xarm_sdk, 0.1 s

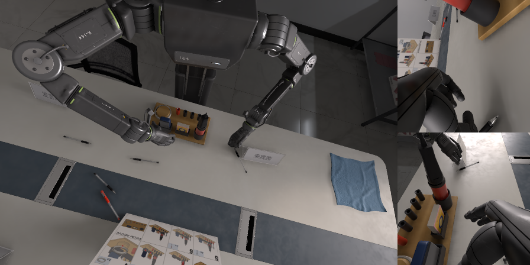R 297 -119 171, -64 -2 -77, 38 86 -33, 81, tips 13 -16 101, 18 91 104, 3 95 102, -11 96 99, -24 93 82. L 290 244 62, 36 19 -91, -50 87 -2, 9, tips 14 -24 91, 14 -55 92, 5 -37 62, -9 -34 56, -18 -33 50. Base. Camera 623 -45 935, -40 10 -91, -7 99 14
right.set_servo_cartesian([297.0, -118.8, 171.4, -156.5, -32.9, 142.9])
right.set_gripper_position(850)
right.move_thumb(12.5, -15.8, 100.7)
right.move_index(17.5, 90.7, 103.5)
right.move_middle(3.3, 94.9, 102.3)
right.move_ring(-10.9, 95.6, 99.4)
right.move_little(-23.5, 92.5, 82.3)
left.set_servo_cartesian([290.3, 244.4, 62.3, -179.0, 24.2, -149.8])
left.set_gripper_position(97)
left.move_thumb(14.3, -23.9, 91.1)
left.move_index(14.4, -54.8, 91.9)
left.move_middle(5.3, -36.5, 62.5)
left.move_ring(-8.6, -34.0, 55.8)
left.move_little(-18.1, -32.9, 50.4)
base.move(0.0, 0.0, 0.0)

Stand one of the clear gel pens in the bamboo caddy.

right.set_servo_cartesian([297.2, -119.1, 171.1, -155.9, -33.0, 142.0])
right.move_thumb(12.4, -16.1, 100.5)
right.move_index(17.2, 94.4, 101.3)
right.move_middle(3.3, 95.0, 102.3)
right.move_ring(-10.9, 95.8, 98.9)
right.move_little(-23.6, 92.8, 82.5)
left.set_servo_cartesian([284.9, 250.0, 56.8, -179.7, 30.6, -151.7])
left.set_gripper_position(96)
left.move_thumb(14.3, -23.7, 91.1)
left.move_index(14.0, -54.9, 91.9)
left.move_middle(5.2, -36.8, 61.8)
left.move_ring(-8.6, -34.1, 55.9)
left.move_little(-18.0, -32.9, 49.9)
base.move(0.1, 0.0, 0.0)
